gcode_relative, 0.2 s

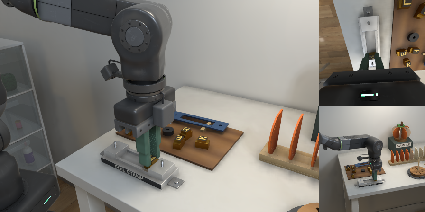R 538 -41 839, -1 0 -100, 33 95 0, 17. Camera 688 -443 1144, -27 86 -43, 96 28 -4

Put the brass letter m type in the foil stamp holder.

G91 G1 X0.4 Y0.0 Z-0.3 A0.0 B0.0 C0.0 S32.0
